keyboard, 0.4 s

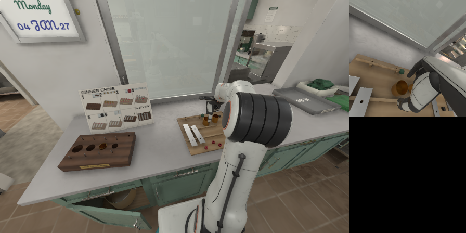R 252 554 678, -1 100 -6, 11 6 99, 53, tips 22 16 176, 22 118 178, 9 62 105, -14 57 93, -30 56 84. Base. Camera 1563, 0 64 77, 100 0 0

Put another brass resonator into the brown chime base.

> a2 s1 x1
